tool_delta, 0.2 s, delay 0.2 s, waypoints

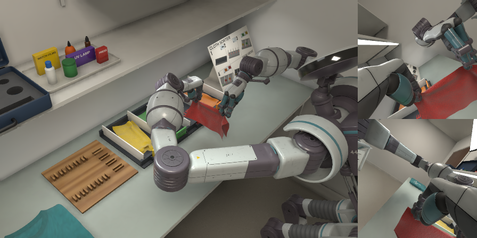R 240 925 1187, -26 92 -30, -61 -40 -68, 0, tips 19 49 152, 32 55 152, 5 63 156. L 112 925 1306, 25 92 31, -61 40 -68, 0, tips 18 -46 154, 26 -64 155, 7 -60 154. Base. Camera 1131, 1 63 78, 100 -2 0

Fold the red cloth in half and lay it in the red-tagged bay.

R467466485502500500500t505524491i496489494m502489494 L467466516498500500500t506471488i503521491m500508495 B500501500
